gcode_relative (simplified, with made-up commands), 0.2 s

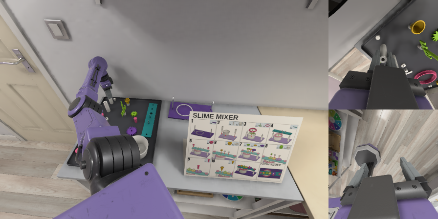R 347 -376 265, 0 0 -100, 0 -100 0, 94. L 162 839 79, 0 0 -100, 7 -100 0, 21. Base. Head 58 46. Camera 93 69 672, 37 59 -72, 85 -53 0

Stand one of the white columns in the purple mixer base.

T2 G91 G1 X12.6 Y-17.2 Z29.1 A0.0 B0.0 C0.0 S8.9
